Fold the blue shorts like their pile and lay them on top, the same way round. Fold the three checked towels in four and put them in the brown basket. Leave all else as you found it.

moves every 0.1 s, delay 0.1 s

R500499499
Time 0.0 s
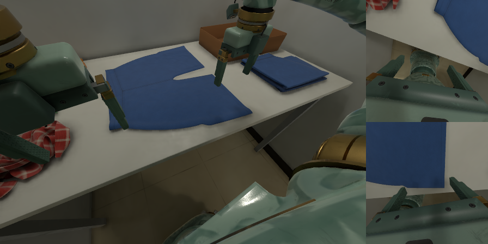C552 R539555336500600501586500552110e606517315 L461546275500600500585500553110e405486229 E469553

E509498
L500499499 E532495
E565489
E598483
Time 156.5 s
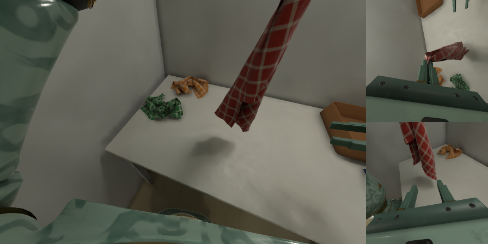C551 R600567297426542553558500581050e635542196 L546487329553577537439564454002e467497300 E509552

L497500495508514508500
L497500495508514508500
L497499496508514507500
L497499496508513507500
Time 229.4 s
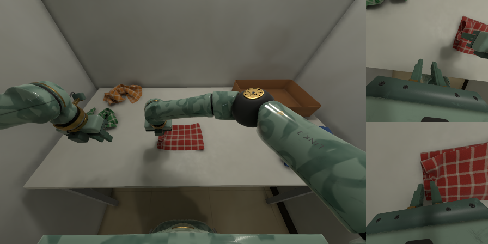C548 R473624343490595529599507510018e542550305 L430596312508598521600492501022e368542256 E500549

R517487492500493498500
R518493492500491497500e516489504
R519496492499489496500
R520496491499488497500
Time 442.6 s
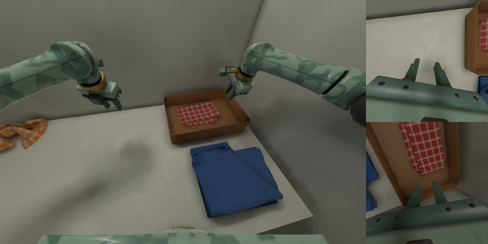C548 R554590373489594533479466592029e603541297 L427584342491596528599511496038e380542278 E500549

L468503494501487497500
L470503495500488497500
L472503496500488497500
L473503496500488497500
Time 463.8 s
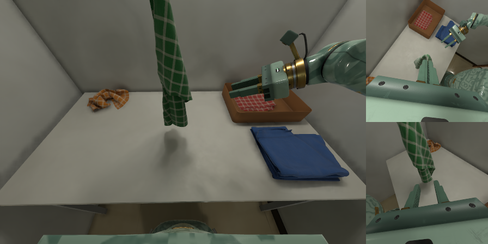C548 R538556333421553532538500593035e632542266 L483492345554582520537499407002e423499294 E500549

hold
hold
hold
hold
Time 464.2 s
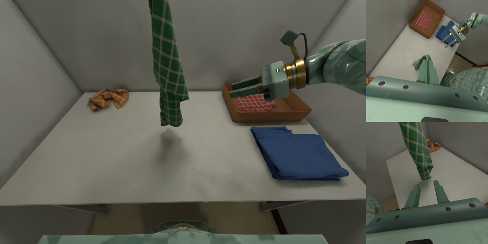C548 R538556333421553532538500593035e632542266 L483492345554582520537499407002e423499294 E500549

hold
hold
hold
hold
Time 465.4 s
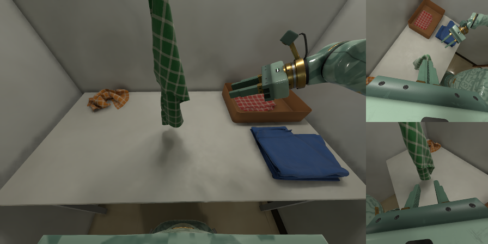C548 R538556333421553532538500593035e632542266 L483492345554582520537499407002e423499294 E500549

hold
hold
hold
hold
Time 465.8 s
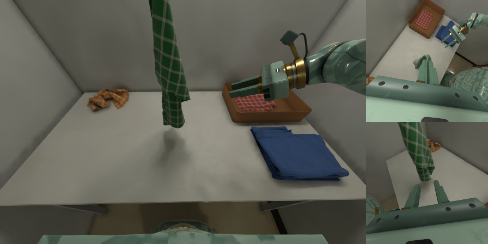C548 R538556333421553532538500593035e632542266 L483492345554582520537499407002e423499294 E500549

hold
hold
hold
hold
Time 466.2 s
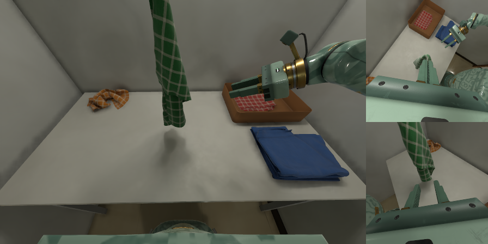C548 R538556333421553532538500593035e632542266 L483492345554582520537499407002e423499294 E500549

hold
hold
hold
hold
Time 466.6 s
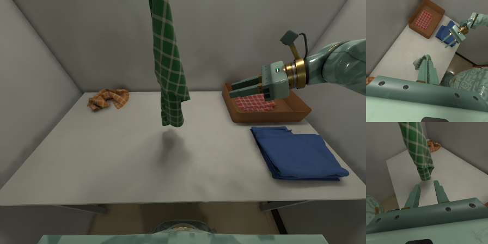C548 R538556333421553532538500593035e632542266 L483492345554582520537499407002e423499294 E500549

hold
hold
hold
hold
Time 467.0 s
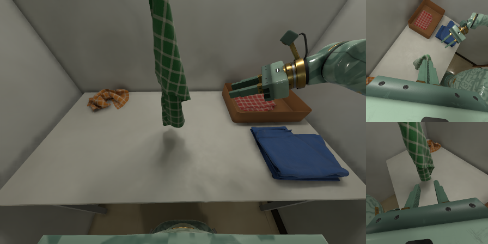C548 R538556333421553532538500593035e632542266 L483492345554582520537499407002e423499294 E500549

hold
hold
hold
hold
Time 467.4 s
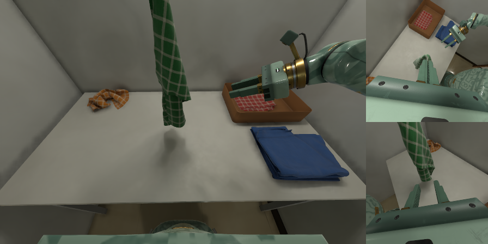C548 R538556333421553532538500593035e632542266 L483492345554582520537499407002e423499294 E500549

hold
hold
hold
hold
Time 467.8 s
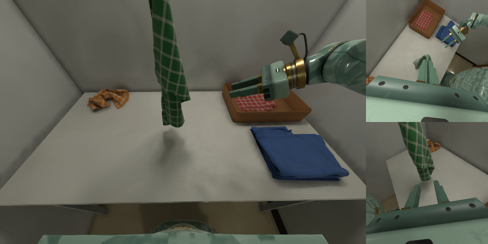C548 R538556333421553532538500593035e632542266 L483492345554582520537499407002e423499294 E500549

hold
hold
hold
hold
hold
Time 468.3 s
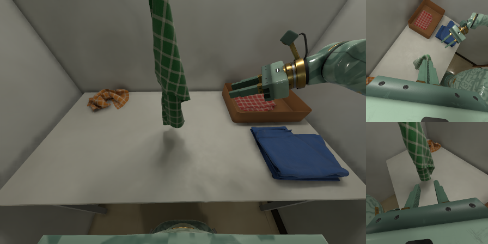C548 R538556333421553532538500593035e632542266 L483492345554582520537499407002e423499294 E500549

hold
hold
hold
hold
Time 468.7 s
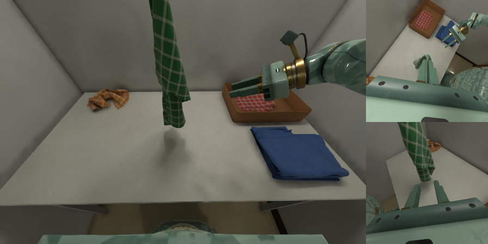C548 R538556333421553532538500593035e632542266 L483492345554582520537499407002e423499294 E500549

hold
hold
hold
hold
hold
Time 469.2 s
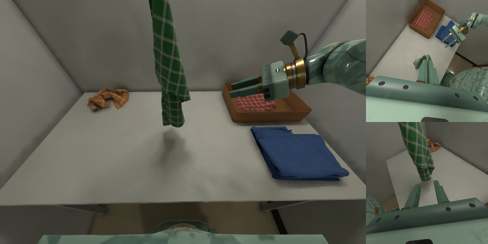C548 R538556333421553532538500593035e632542266 L483492345554582520537499407002e423499294 E500549

hold
hold
L499499499499496500500
L499499499497492499500
L500499499496490498500
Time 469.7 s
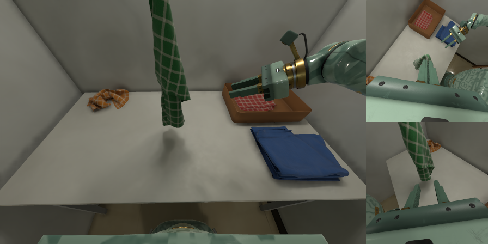C548 R538556333421553532538500593035e632542265 L483492345553582521539499408002e422499294 E500549

L500499499496490498500
L500499499496490498500
L500499499496489499500
L500498499496489499500
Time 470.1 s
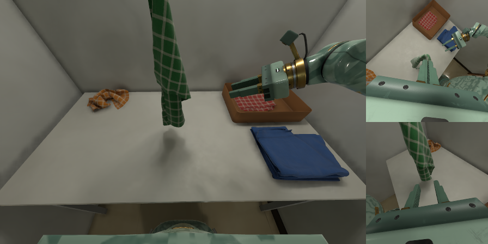C548 R538556333421553532538500593035e632542266 L483492345552582524552492415002e421498293 E500549

L500498499496489498500
L500499499496489498500
L500499499496488498500
L500499499496487497500
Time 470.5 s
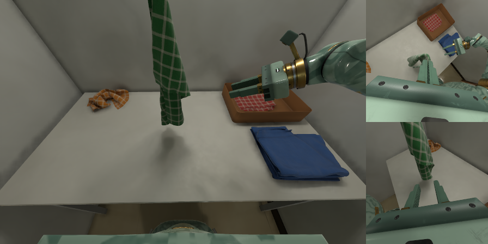C548 R538556333421553532538500593035e632542266 L483492345550582528565486425002e420497291 E500549

L500499499496487496500
L500500499496487496500
L500499499496486496500
L500499499496486497500
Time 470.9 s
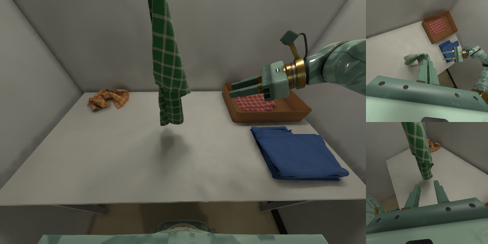C548 R538556333421553532538500593035e632542266 L483492344548582532577478440002e418496290 E500549

L500499499495485497500
L500499499495485495500
L499499499496484495500
L499499499496484495500
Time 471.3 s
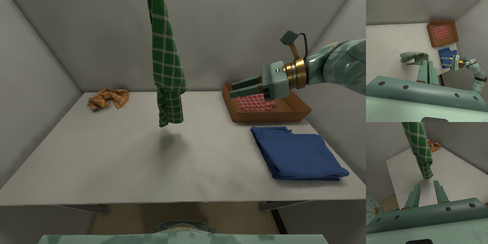C548 R538556333421553532538500593035e632542266 L483492344545581537587470460002e417494288 E500549

L500499499496484494500
L500499499495483493500
L500499499495483493500
L500499499496483494500
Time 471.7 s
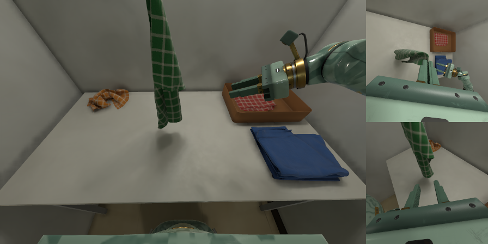C548 R538556333421553532538500593035e632542266 L483491344542580542590460485002e415492286 E500549

L500499499496483494500
L500499499494483493500
L499499499493484493500
L500499499496490496500
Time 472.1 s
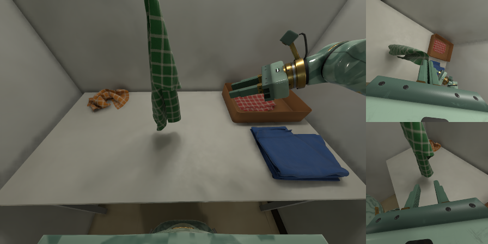C548 R538556333421553532538500593035e632542266 L483491344539579547587451511002e414490284 E500549

hold
hold
hold
hold
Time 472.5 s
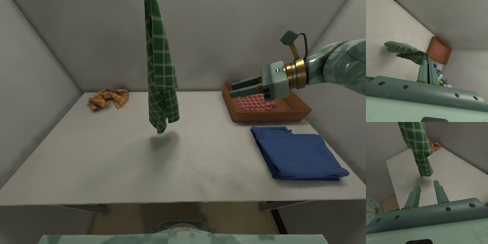C548 R538556333421553532538500593035e632542266 L483491344537580548583449520002e414489283 E500549

L499499500497493497500
L499499499494486494500
L500499499493484492500
L501499499493484493500
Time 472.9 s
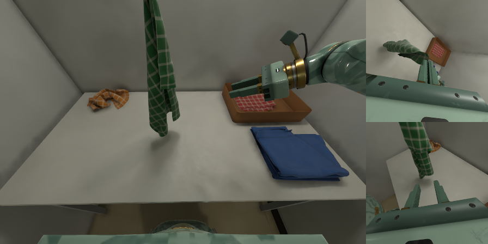C548 R538556333421553532538500593035e632542266 L483491344536580548579446531002e415488282 E500549

L500499499493484493500
L500499499494484493500
L500499499494485493500
L500499499494485493500
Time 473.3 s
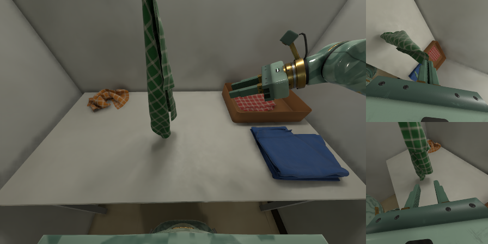C548 R538556333421553532538500593035e632542266 L483491344534581548562442553002e416485280 E500549

L500499499495485494500
L500499499495486494500
L500499499495487494500
L500499499495487494500
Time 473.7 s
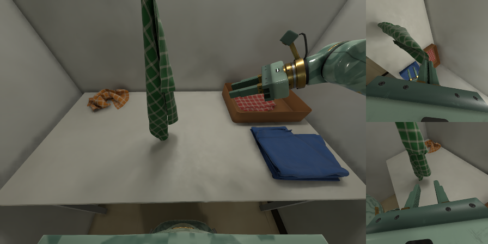C548 R538556333421553532538500593035e632542266 L483491344531582549543442569002e417483278 E500549

L500500499495487494500
L500499499496487494500
L500499499496488495500
L500499499496489495500
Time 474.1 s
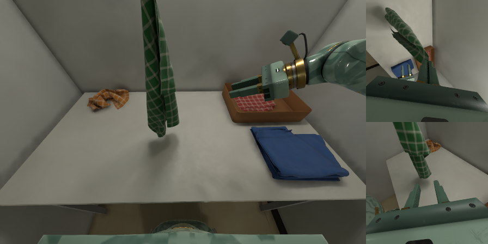C548 R538556333421553532538500593035e632542266 L483491344529582549523444580002e418481277 E500549

L500499500497489495500
L500499499497489495500
L499500499497490496500
L499500499497490496500
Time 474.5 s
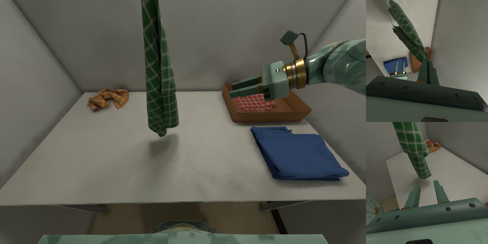C548 R538556333421553532538500593035e632542266 L483491344527583549506448585002e420479275 E500549

L500499499497490496500
L500499499497490496500e506492491
Re500496500 L500499499497491496500e508487486
L500499499497492496500e508487485
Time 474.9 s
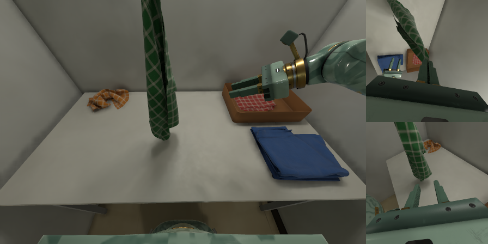C548 R538555333421553532538500593035e632542265 L483491344525583549490452587002e421477273 E500549

L500499499499494497500
hold
L499499500500500500500
hold
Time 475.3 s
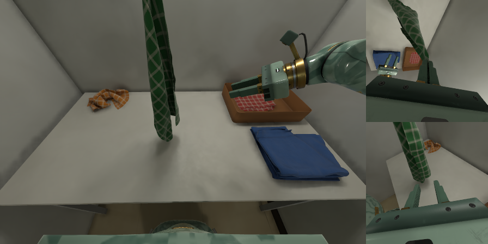C548 R538556333421553532538500593035e632541266 L483491344524583550480454587002e423474269 E500549

hold
hold
hold
hold
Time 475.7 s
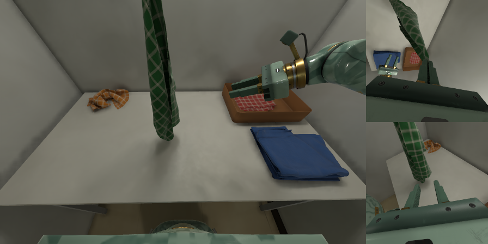C548 R538556333421553532538500593035e632541265 L483491344524584549481454587002e423474269 E500549

hold
hold
hold
hold
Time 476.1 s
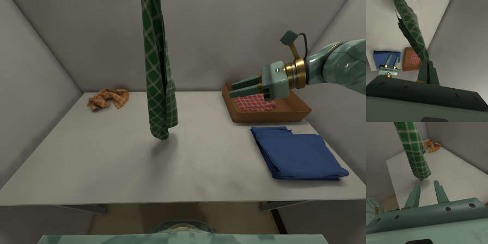C548 R538556333421553532538500593035e632541265 L483491344524584549481454587002e423474269 E500549

hold
hold
hold
hold
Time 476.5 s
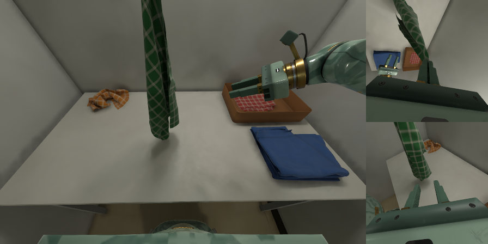C548 R538556333421553532538500593035e632541265 L483491344524584549481454587002e423474269 E500549

hold
hold
hold
hold
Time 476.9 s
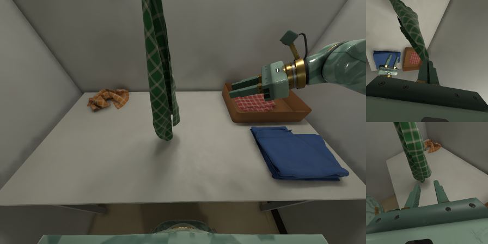C548 R538556333421553532538500593035e632541265 L483491344524584549481454587002e423474269 E500549

hold
hold
hold
hold
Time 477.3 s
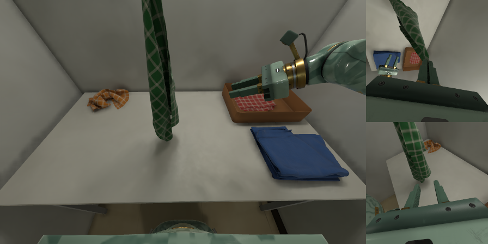C548 R538556333421553532538500593035e632541265 L483491344524584549481454587002e423474269 E500549

hold
hold
hold
hold
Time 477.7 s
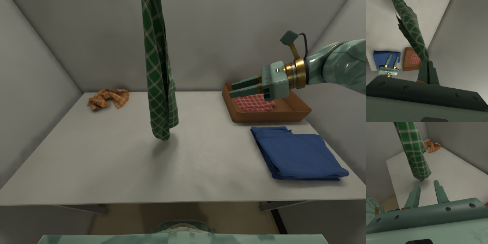C548 R538556333421553532538500593035e632541265 L483491344524584549481454587002e423474269 E500549

hold
hold
hold
hold
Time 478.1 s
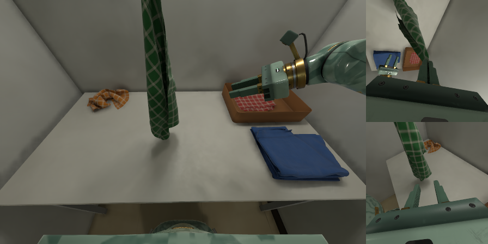C548 R538556333421553532538500593035e632541265 L483491344524584549481454587002e423474269 E500549

hold
hold
hold
hold
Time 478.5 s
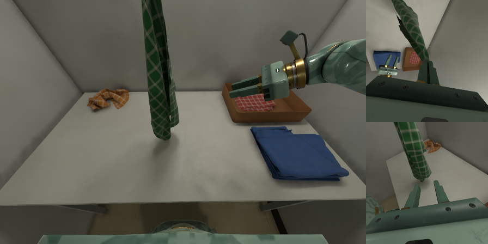C548 R538556333421553532538500593035e632541265 L483491344524584549481454587002e423474269 E500549

hold
hold
hold
hold
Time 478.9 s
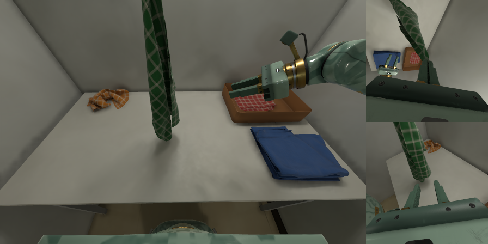C548 R538556333421553532538500593035e632541265 L483491344524584549481454587002e423474269 E500549

hold
hold
hold
hold
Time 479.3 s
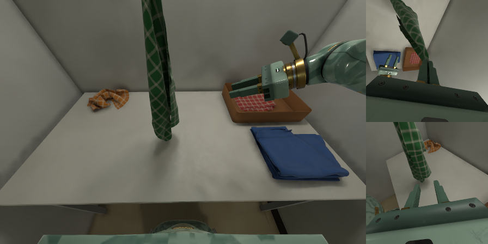C548 R538556333421553532538500593035e632541265 L483491344524584549481454587002e423474269 E500549

hold
hold
hold
hold
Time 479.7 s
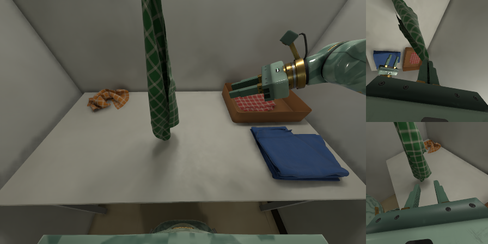C548 R538556333421553532538500593035e632541265 L483491344524584549481454587002e423474269 E500549

hold
hold
hold
hold
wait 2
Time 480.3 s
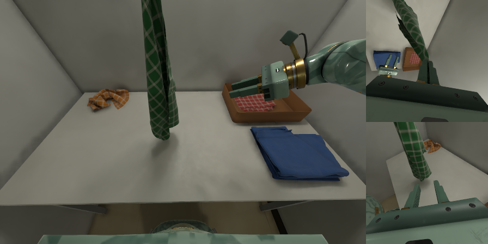C548 R538556333421553532538500593035e632541265 L483491344524584549481454587002e423474269 E500549

hold
hold
hold
hold
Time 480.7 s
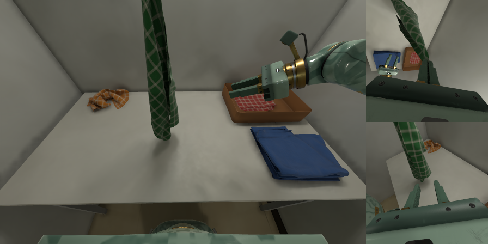C548 R538556333421553532538500593035e632541265 L483491344524584549481454587002e423474269 E500549

hold
hold
hold
R499500500500501500500 L500500500
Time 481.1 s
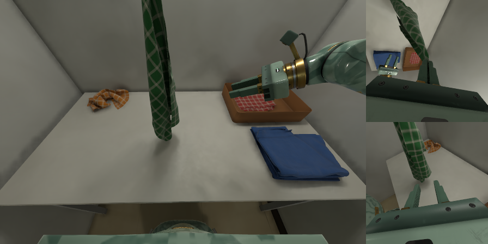C548 R538556333421553532538500593035e632541265 L483491344524584549481454587002e423474269 E500549

R495500501500504500500 L501500502
R490500502500508500500 L502499504
R487499503500510500500 L502499505
R485499503500511501500 L502500505
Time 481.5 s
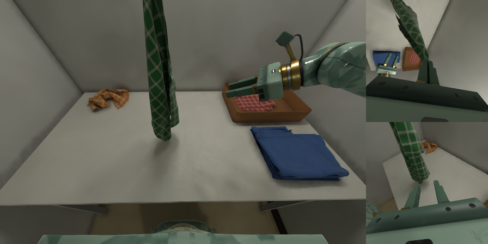C548 R536556334424553538545500589035e632540266 L483491345524584549481454587002e424474270 E500549

R483500503500512501500 L503500506
R482500504501514501500 L503499507
R480500504501515500500 L503499508
R478499505501516500500 L503500508
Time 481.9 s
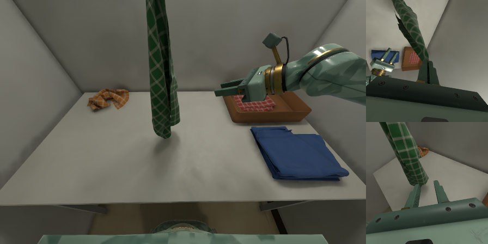C548 R528556336432552552561500579035e629539271 L485491348524584549481454587002e427475272 E500549

R476500505500517501500 L503499509
R476500505500517501500 L503499510e507506510
R475500506501518501500 L503499509e507507510
R475500506502517501500 L503500509
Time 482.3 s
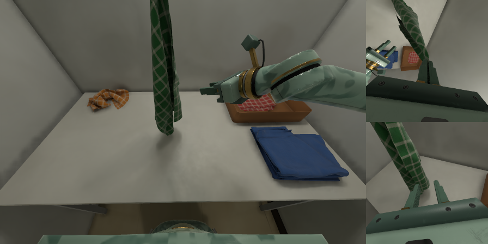C548 R518556338447551567578500562035e619539284 L486491352524584549481455587002e430477275 E500549

R476500505501516501500 L502500509
R477499504501515501500 L503499508
R479501503501513501500 L503499506
R480501503501512501500 L502499506
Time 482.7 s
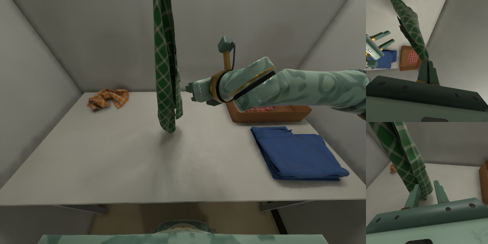C548 R508556340463549579590500543035e602537298 L487491356524584549481455587002e434479278 E500549

R482500503501511500500e464491516 L502499506
R483500502501510500500 L502499505
R490500500501506500500
hold
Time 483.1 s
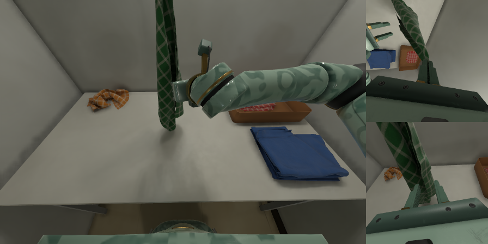C548 R500557341475548584596500529035e587535305 L488491359524584549481455587002e437480280 E500549

hold
hold
hold
hold
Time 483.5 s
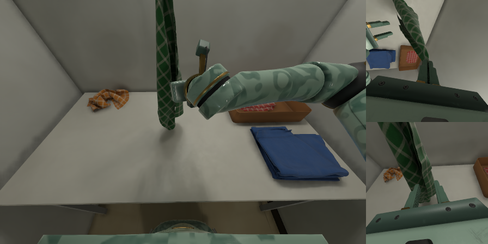C548 R500557341475547585596500528035e585535305 L488491359524584549481454587002e437480280 E500549

hold
hold
hold
hold
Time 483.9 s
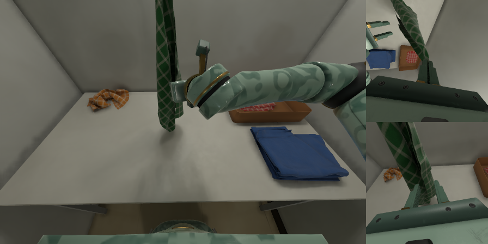C548 R500557341475547585596500528035e585535305 L488491359524584549481454587002e437480280 E500549

hold
hold
hold
hold
